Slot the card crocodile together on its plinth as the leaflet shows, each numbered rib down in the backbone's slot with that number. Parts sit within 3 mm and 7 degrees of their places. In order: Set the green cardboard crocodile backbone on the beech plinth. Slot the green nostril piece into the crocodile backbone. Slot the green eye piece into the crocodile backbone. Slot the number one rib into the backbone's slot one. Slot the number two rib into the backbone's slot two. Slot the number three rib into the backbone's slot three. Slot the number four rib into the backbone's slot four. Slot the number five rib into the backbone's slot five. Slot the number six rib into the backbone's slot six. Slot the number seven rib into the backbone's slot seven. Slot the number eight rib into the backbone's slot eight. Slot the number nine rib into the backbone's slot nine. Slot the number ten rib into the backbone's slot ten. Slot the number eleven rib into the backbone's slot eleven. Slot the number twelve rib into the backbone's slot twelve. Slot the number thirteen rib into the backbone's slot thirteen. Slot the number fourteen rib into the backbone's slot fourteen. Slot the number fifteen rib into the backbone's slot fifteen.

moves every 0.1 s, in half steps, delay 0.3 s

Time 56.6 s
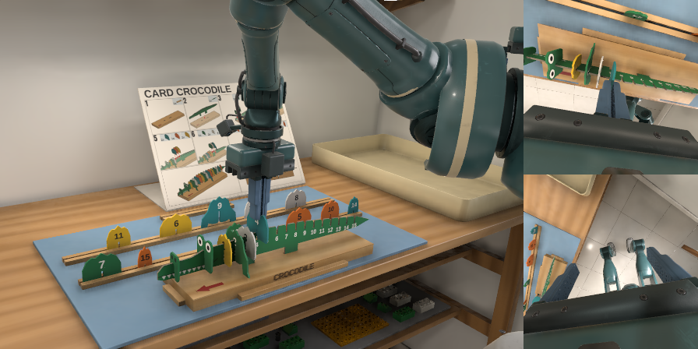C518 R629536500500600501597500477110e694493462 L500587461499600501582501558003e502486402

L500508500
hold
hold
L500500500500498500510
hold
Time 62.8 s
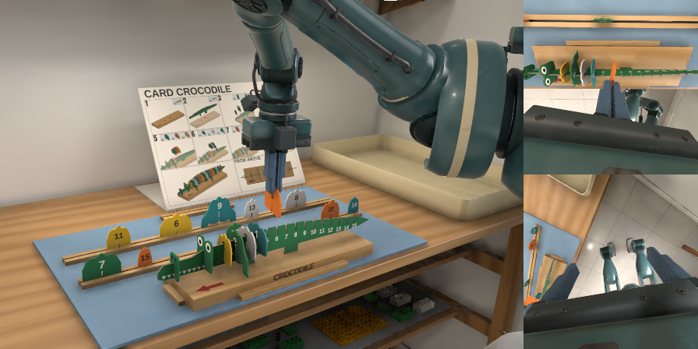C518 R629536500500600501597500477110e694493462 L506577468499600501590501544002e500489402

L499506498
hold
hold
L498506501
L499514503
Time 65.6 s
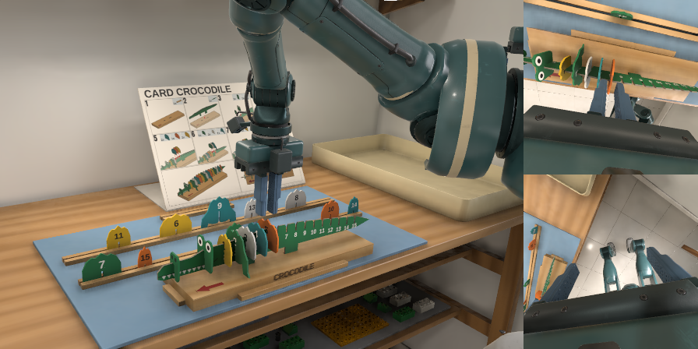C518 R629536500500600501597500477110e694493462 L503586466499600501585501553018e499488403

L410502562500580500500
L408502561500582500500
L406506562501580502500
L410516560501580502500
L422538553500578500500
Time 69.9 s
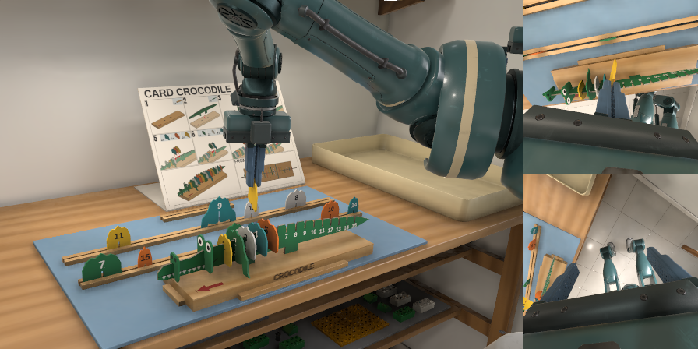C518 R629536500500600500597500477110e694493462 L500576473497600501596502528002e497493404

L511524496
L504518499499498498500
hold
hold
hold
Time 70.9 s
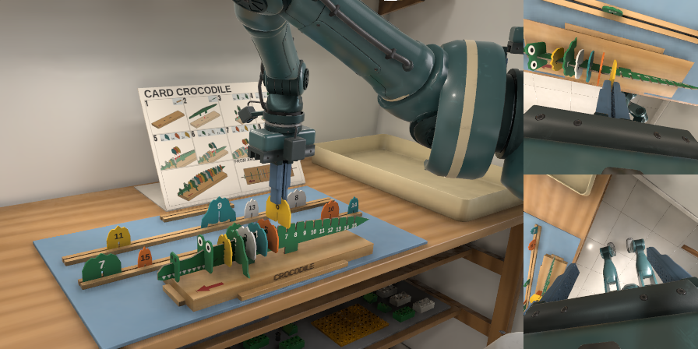C518 R629536500500600501597500477110e694493462 L509582468499600501582501558002e499489404

L500536500
L500528500
L502518499502500499500
L500508500
hold
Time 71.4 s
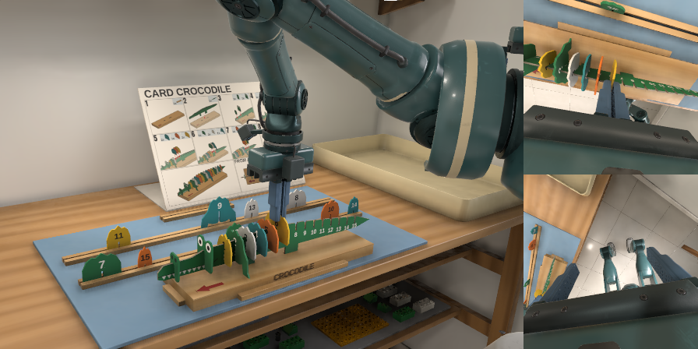C518 R629536500500600501597500477110e694493462 L509591468498600500582501558002e497491409

hold
hold
L500500500500500500511
hold
hold
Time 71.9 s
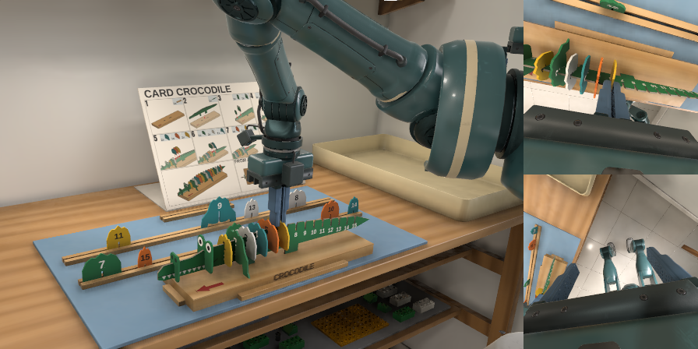C518 R629536500500600501597500477110e694493462 L509592468499600501582500558002e496491410

hold
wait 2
L500482500
L500466500
L497466499500502500500
L490476497500508500511
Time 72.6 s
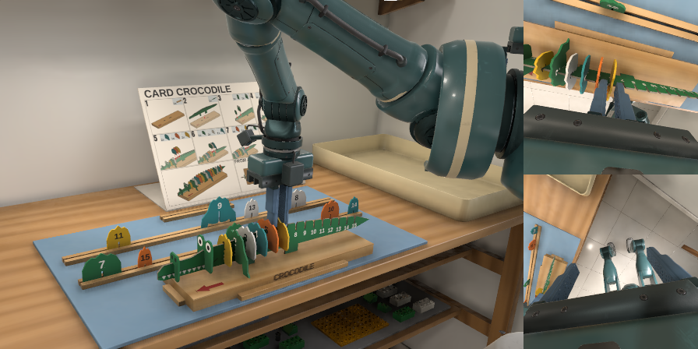C518 R629536500500600501597500477110e694493462 L509592468499600501582500558013e497491409

L465488492500524500500
L439496485500542500500
L410500477498558501500
L389500472498568501500
L379502469500572500500
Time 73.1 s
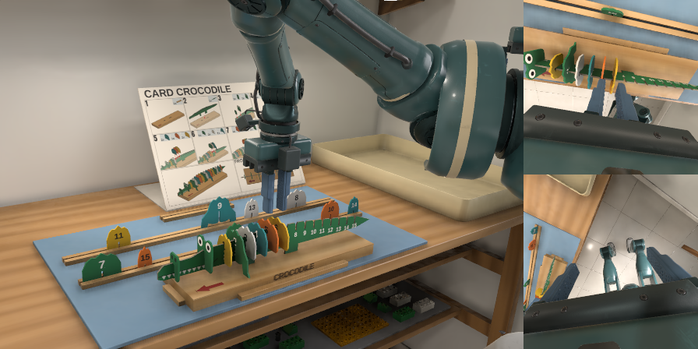C518 R629536500500600501597500477110e694493462 L506585467499600501586500551023e499489404

L376502466500574500500
L376502466500574500500
L375502469500574500500
L375508469501574502500
L376516468501572502500
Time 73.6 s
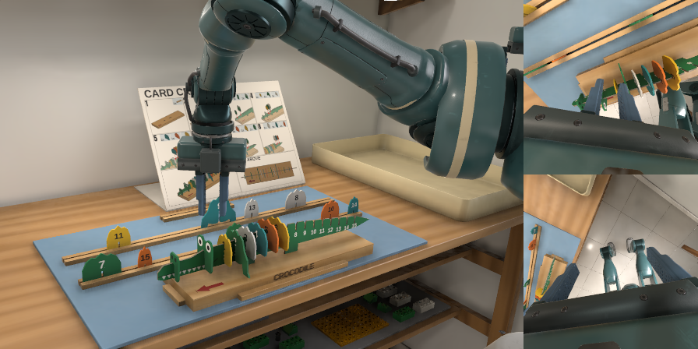C518 R629536500500600501597500477110e694493462 L477585459500600501600500493024e498496396

L389536472499568503500
L408554477499562503500
L439554485501544502500
L467538493501524502500
L487518499499510503500
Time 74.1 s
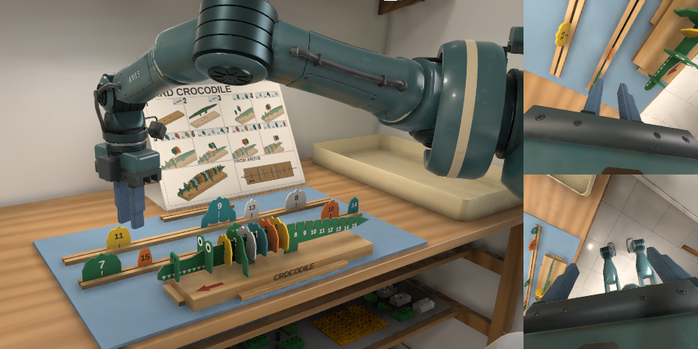C518 R629536500500600501597500477110e694493462 L445589450502600500575499434024e492510398

L496506501
hold
L500500500500500500500
hold
hold
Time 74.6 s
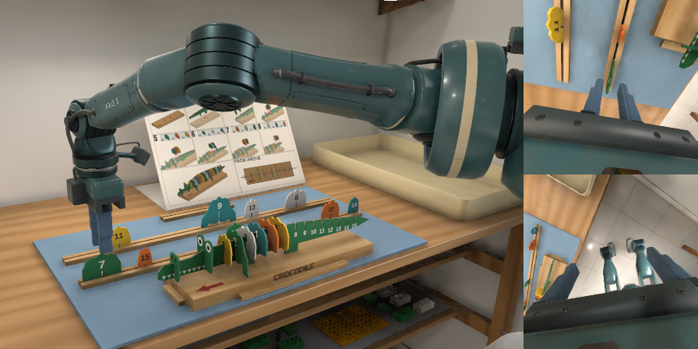C518 R629536500500600501597500477110e694493462 L436598448501600499558499419024e489517402

L498516501501500502489
L496530500
L497530499
L499520498
hold
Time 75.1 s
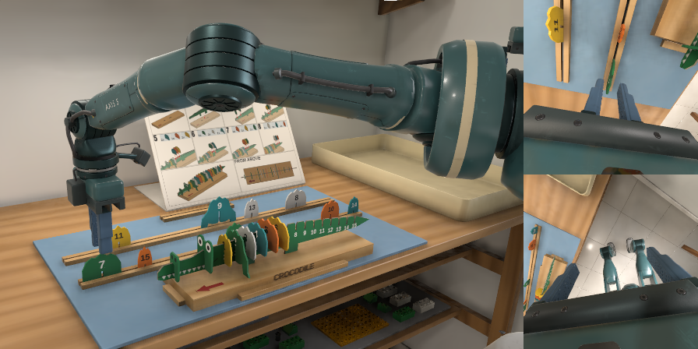C518 R629536500500600501597500477110e694493462 L436599448501600500558499419019e489517402

L500502500
L500500500500500500487
hold
L500500500
hold
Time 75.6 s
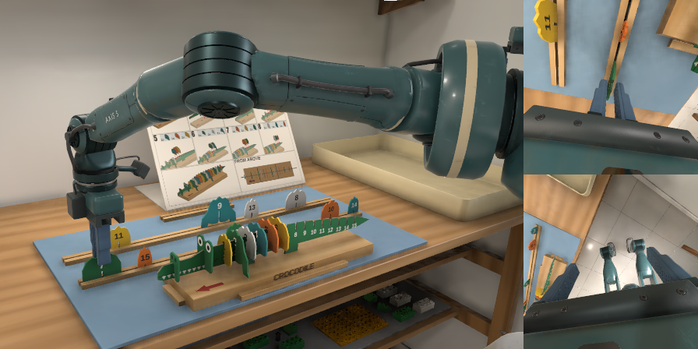C518 R629536500500600501597500477110e694493462 L436604448500600500558499419013e488519403

hold
hold
L500482500
L503460503500498500500
L521432505500486500500
L541412512500472500500
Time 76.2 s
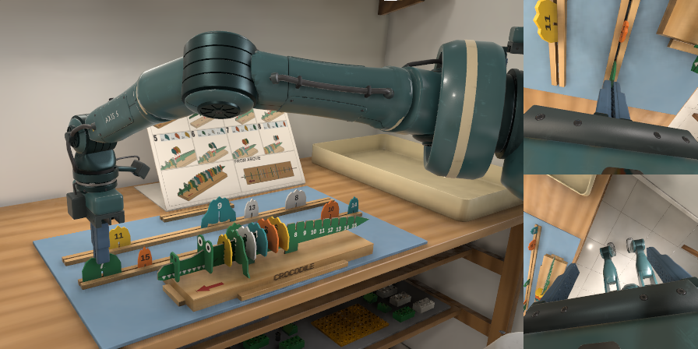C518 R629536500500600501597500477110e694493462 L436604448501600500558499419002e488519403

L567406519500458500500
L589416526500448500500
L608440531502440499500
L618464534501434497500
L622484534501432497500
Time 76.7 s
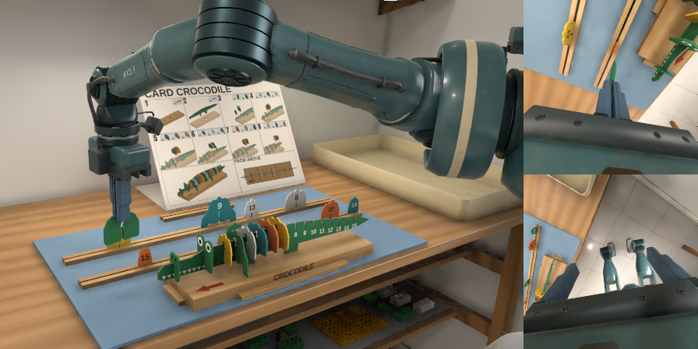C518 R629536500500600501597500477110e694493462 L447583451499600500576501435002e492508397

L623496536501432497500
L622502534501432497500
L622502534501432497500
L622502534501432497500
L618502534501434497500
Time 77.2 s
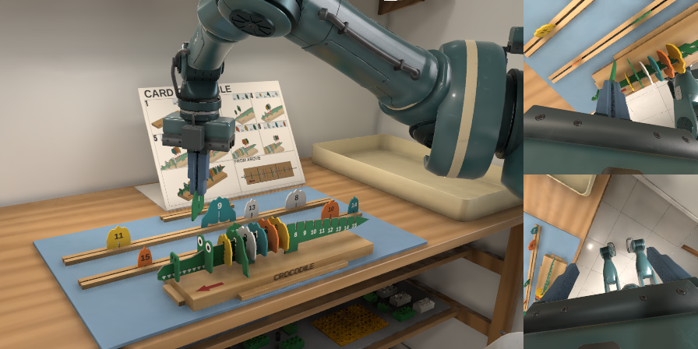C518 R629536500500600501597500477110e694493462 L478576461498600501599502489002e500494393

L606502530501440497500e496482540
L587502525501446497500e486506531
L555508515501464497500e484514521
L529514508501480497500e490510519
L510522505e492506518
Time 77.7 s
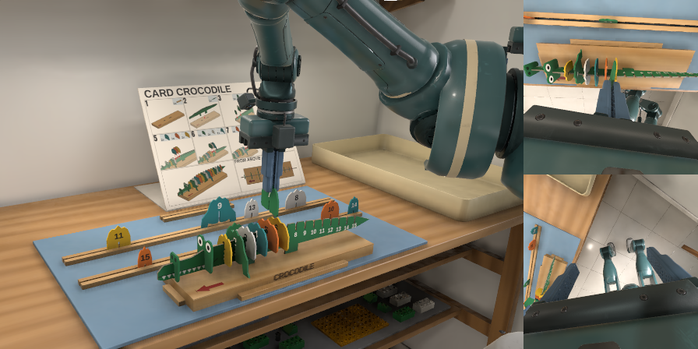C518 R629536500500600501597500477110e694493462 L507576469498600501589502546002e502485402

L503524503500498500500e491506516
L500516500
L500506500
hold
hold
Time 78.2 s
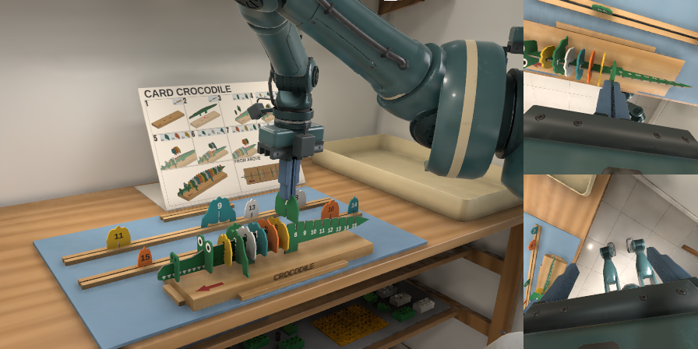C518 R629536500500600501597500477110e694493462 L513581471498600501582501558002e499488407

L503508501
L503516501
L503526501
L502532499
L500534500
L500534500
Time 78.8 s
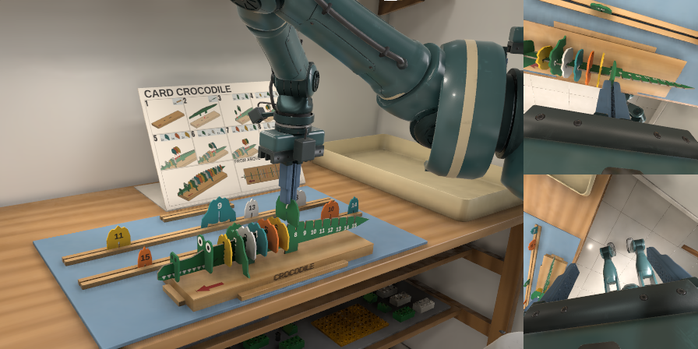C518 R629536500500600501597500477110e694493462 L513583471498600501582501558002e498488409

L500528500
L500518500
L500508500
hold
L500500500
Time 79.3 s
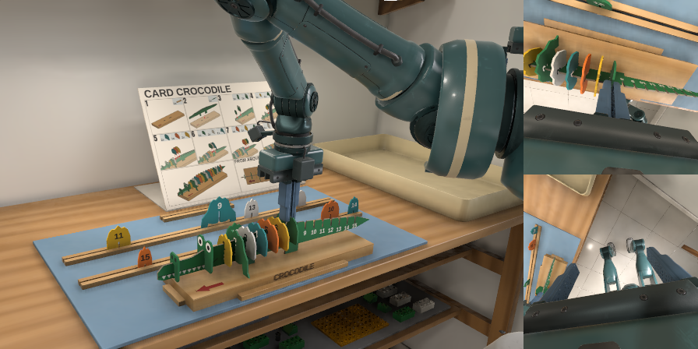C518 R629536500500600501597500477110e694493462 L513591471498600501582501558002e495491414

hold
L500500500500500500511
hold
hold
hold
hold
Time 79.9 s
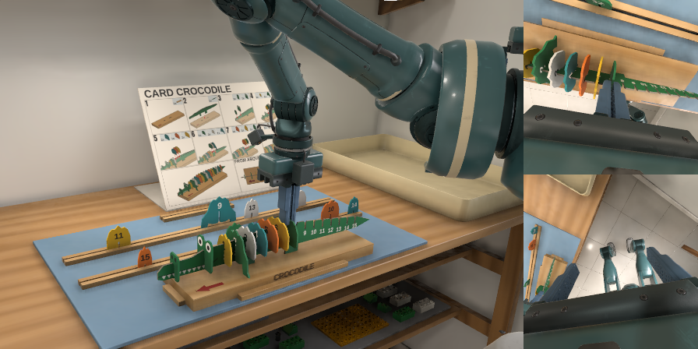C518 R629536500500600501597500477110e694493462 L513593471498600501582501558007e495491415

hold
L500484500
L500468500
L501464502
L503470507500506500511
L504484526500522500500
L507496551500540500500
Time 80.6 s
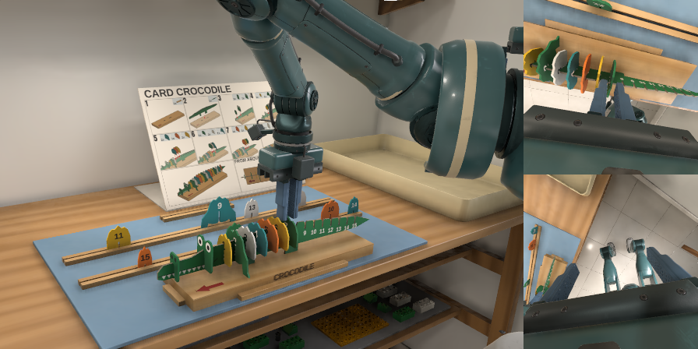C518 R629536500500600501597500477110e694493462 L513589471498600501582501558013e496490413

L510500582500558500500
L514500604500570500500
L517500618500574500500
L516500620500572500500
L516500620501570502500
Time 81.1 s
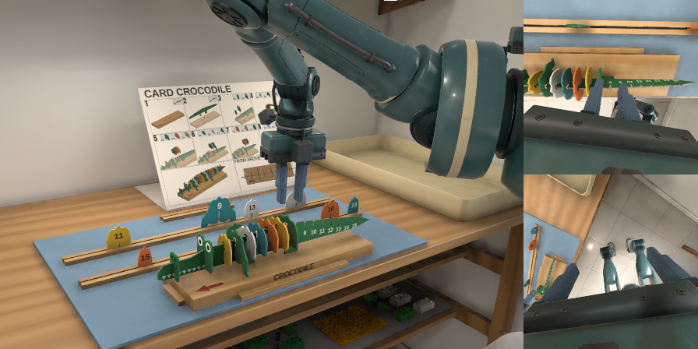C518 R629536500500600501597500477110e694493462 L515585482498600502594501533024e493495419

L516500620501570502500
L514508621503572501500e531666604
L514516621503572501500e557642604
L516534608503570503500e564594595
L515552589501564504500
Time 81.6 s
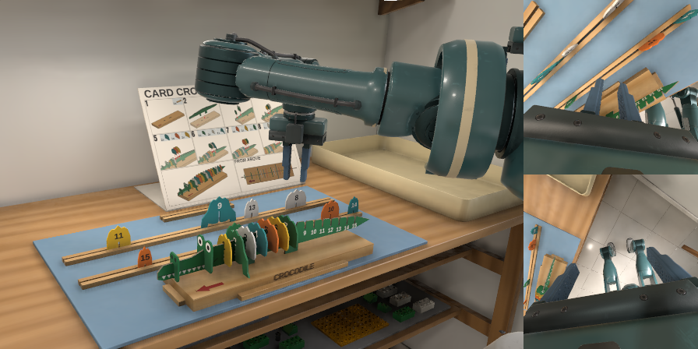C518 R629536500500600501597500477110e694493462 L520585514499600501595501467024e488527446

L508550561503544503500
L504536533503524503500
L499518513503510501500
L500504504503504501500
hold
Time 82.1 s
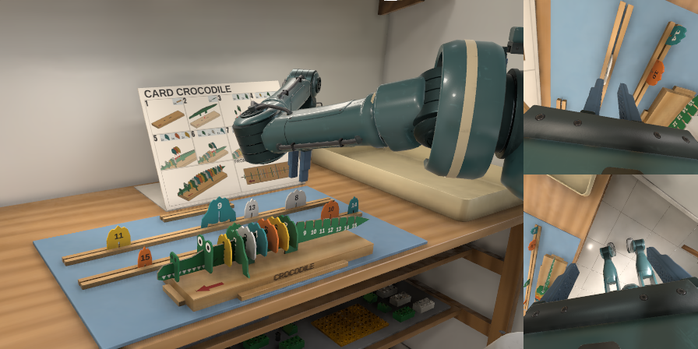C518 R629536500500600501597500477110e694493462 L523595539500600500562500421024e503552467

hold
hold
hold
L497508499497500499500
L497518497497498499489
L497526497497498499500
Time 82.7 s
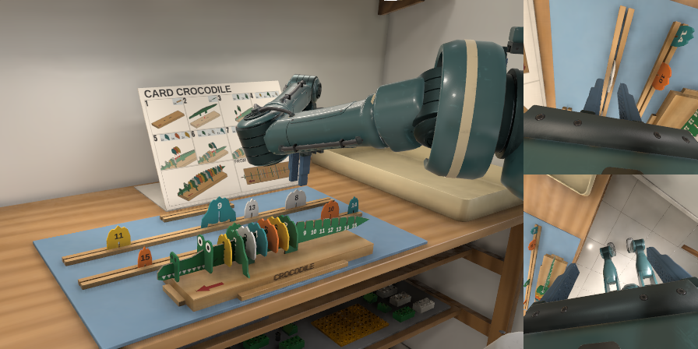C518 R629536500500600501597500477110e694493462 L523597540499600501558501418024e503552468

L499528498
L500524500
L500518500
hold
L500502500
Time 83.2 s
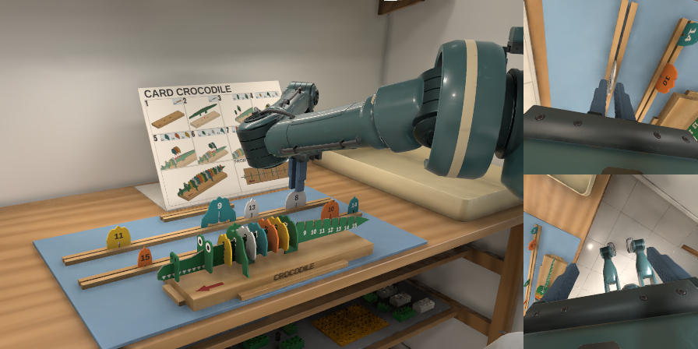C518 R629536500500600501597500477110e694493462 L523602540500600500558499419013e504554468

L500500500500500500487
hold
hold
hold
hold
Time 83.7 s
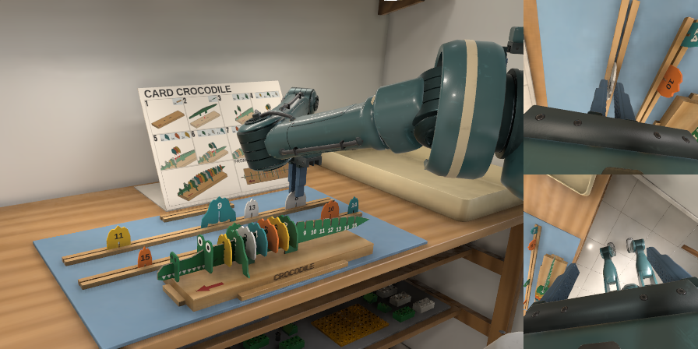C518 R629536500500600501597500477110e694493462 L523604540500600499558499419008e504555467

hold
L500482500
L499460496500496500500
L497432480500482500500
L497414458501466502500
L495408431500450500500
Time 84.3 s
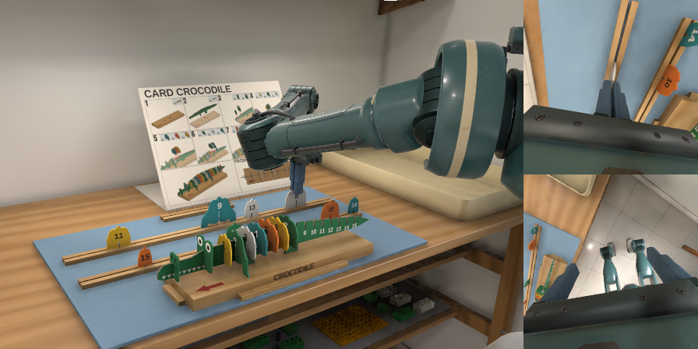C518 R629536500500600501597500477110e694493462 L523602540500600499558499419003e504554468

L492416411500438500500
L490438397498432501500
L492462390497430499500
L494482383497428499500e468336388
L493494376499426498500e494344384
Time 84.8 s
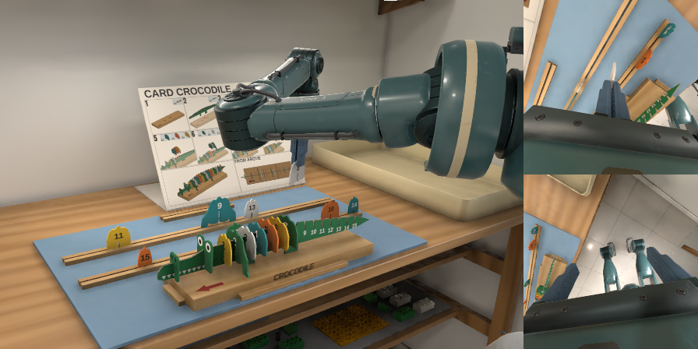C518 R629536500500600500597500477110e694493462 L521580524499600502586502449003e494543458

L490500373501422497500e512372380
L491500375499422498500
L492506390499424496500
L495516408499430498500
L495522438499450498500
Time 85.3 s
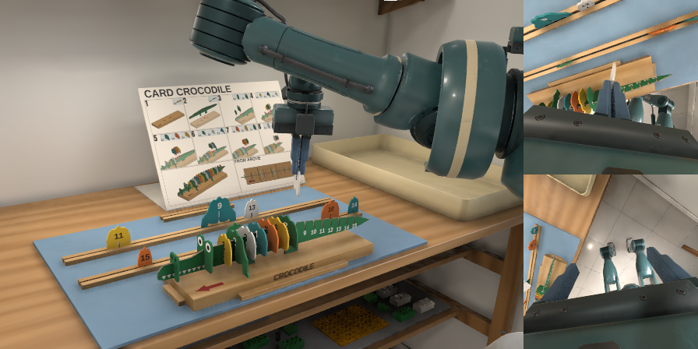C518 R629536500500600500597500477110e694493462 L519576492498600502599502515003e488506429

L498526467500472500500
L499518487500488500500
L500508496500496500500
hold
hold
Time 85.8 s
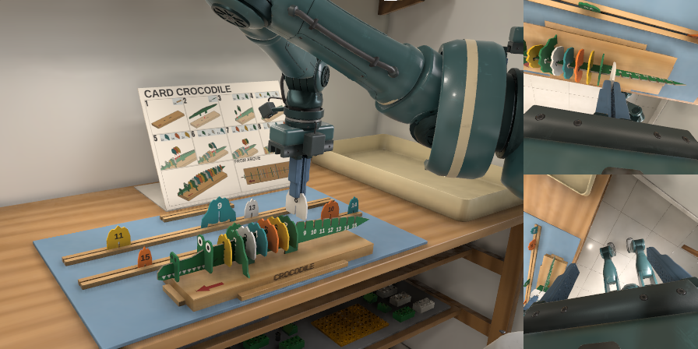C518 R629536500500600501597500477110e694493462 L518581475498600501582501557003e495493411

L501508502
L503516501
L503524501
L500530500
L500536500
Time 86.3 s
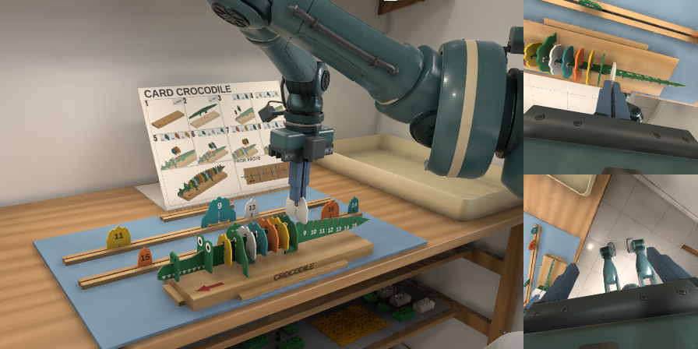C518 R629536500500600501597500477110e694493462 L518583474498600501582501558003e495493411

L500536500
L500528500
L500518500
hold
hold
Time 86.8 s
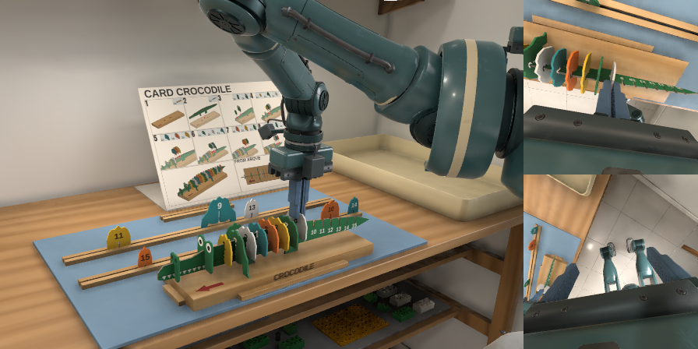C518 R629536500500600501597500477110e694493462 L518591474498600501582501558003e493495416

hold
L500500500500500500510
hold
hold
hold
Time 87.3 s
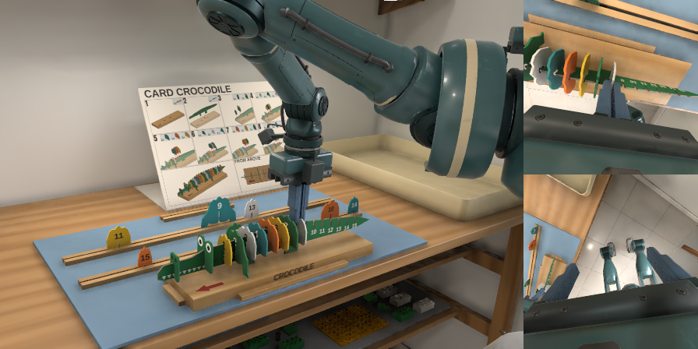C518 R629536500500600501597500477110e694493462 L518593474498600501582501558003e492496418

hold
hold
L500482500
L500464500
L497462503500506500500
L489472511500518500511
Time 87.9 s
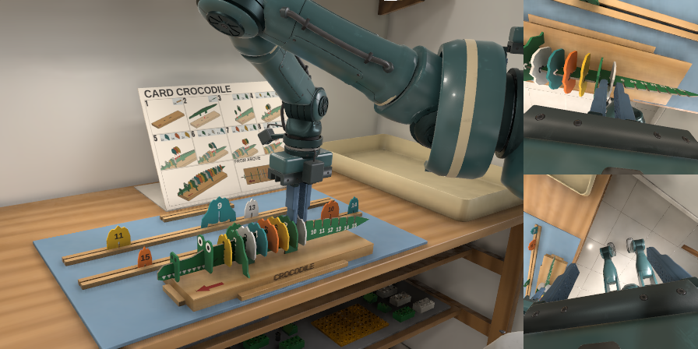C518 R629536500500600501597500477110e694493462 L518593475498600501582501558013e492496418

L473484525499540498500
L457494540500562500500
L440500555498574501500
L428502568498578501500
L421502573500580500500
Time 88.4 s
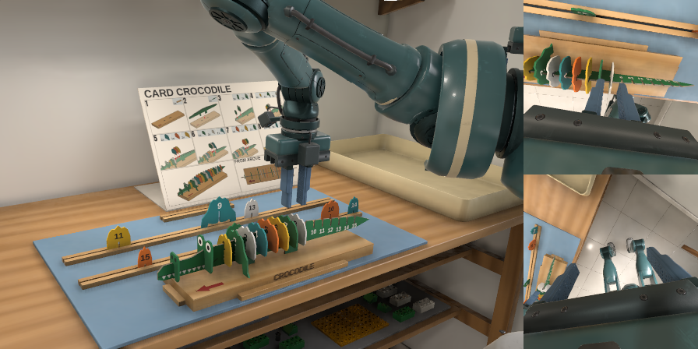C518 R629536500500600501597500477110e694493462 L514585478499600501592501539024e493496415

L422500575500582500500
L422500575501582502500
L423504572501580502500
L431516561503578501500
L448528548502572499500
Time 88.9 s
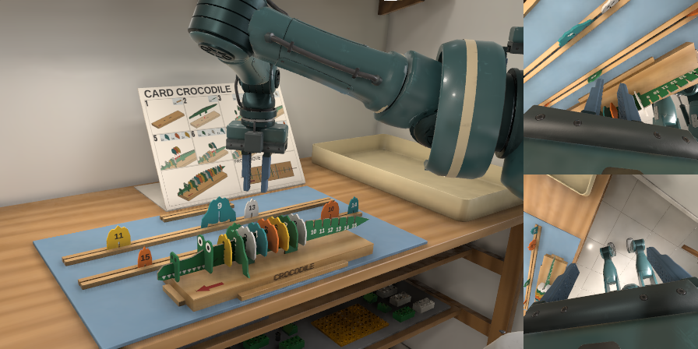C518 R629536500500600501597500477110e694493462 L497585494500600500597500475024e489505424

L467534530501552502500
L483532517501528502500
L492520507501512502500
hold
hold
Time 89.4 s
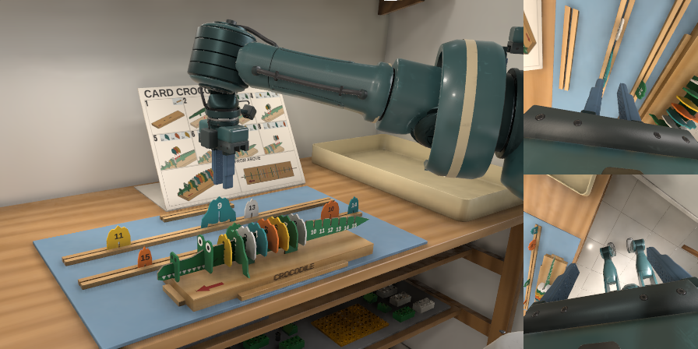C518 R629536500500600501597500477110e694493462 L481590508501600500562499422024e487518436

hold
L499516498500500500489
L499532496
L499532498
L500522500
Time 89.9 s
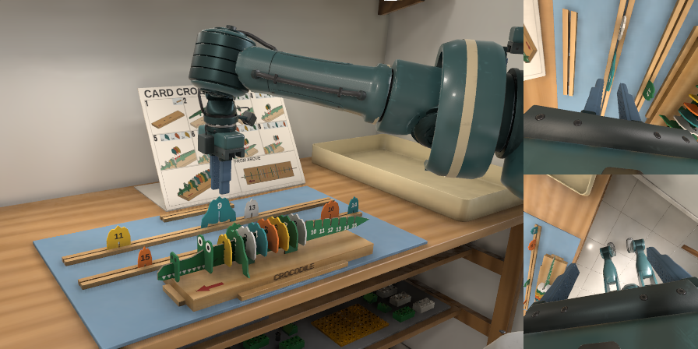C518 R629536500500600501597500477110e694493462 L480593509500600500558500418023e487519437

L500510500
hold
hold
L500500500500500500488
hold
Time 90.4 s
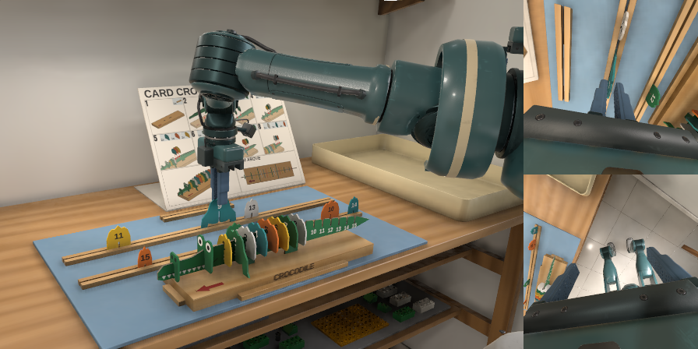C518 R629536500500600501597500477110e694493462 L480599509500600500558500418013e487520438

hold
hold
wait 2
L500480500501498502500
L503454497501494502500
L515424488500478500500
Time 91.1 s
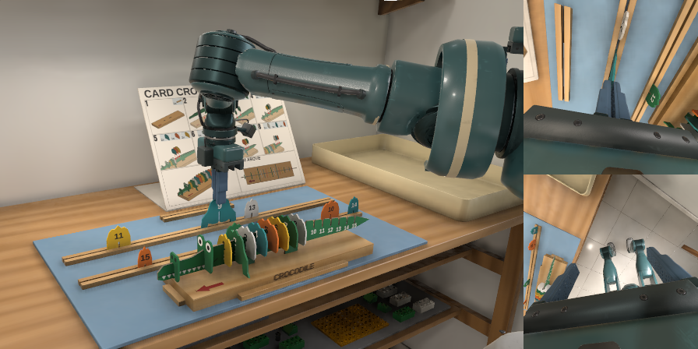C518 R629536500500600501597500477110e694493462 L480599509500600500558500418003e487520438

L532404477500456500500
L553400460500436500500
L571414445500424500500e508452441
L583446436499418498500
L589478431499418498500
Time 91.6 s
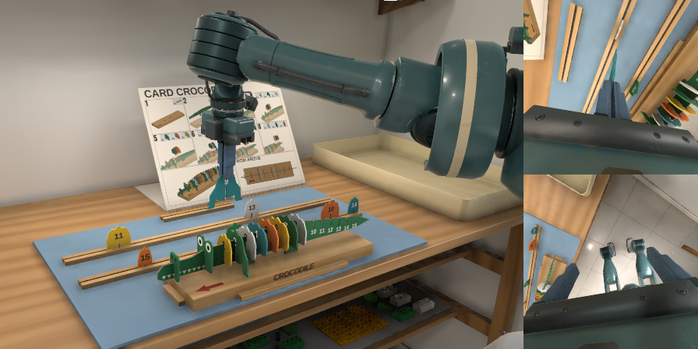C518 R629536500500600501597500477110e694493462 L485581506499600501575502434003e487514433

L593494430499416498500
L591500431499416498500
L585502435501418497500
L573506444501422497500
L553520460501436497500
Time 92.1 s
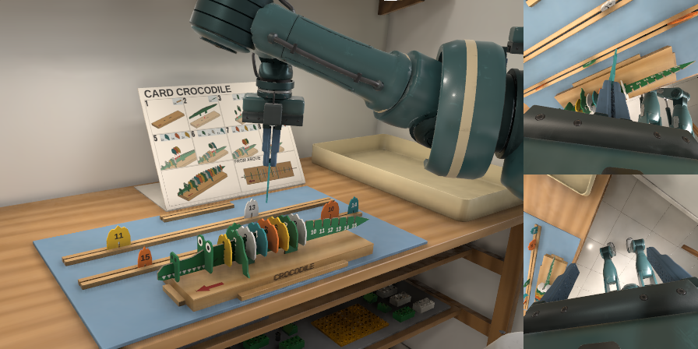C518 R629536500500600500597500477110e694493462 L507571488497600501600503504003e490501418

L534536476499456498500
L515540490499476498500
L506536498
L502520499
hold
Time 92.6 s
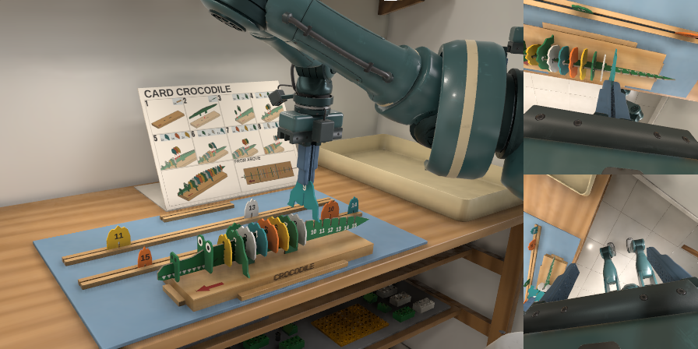C518 R629536500500600501597500477110e694493462 L522576478498600501582501557003e494494413

L500500500
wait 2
L501504502
L503506503
L503510501
L501512502
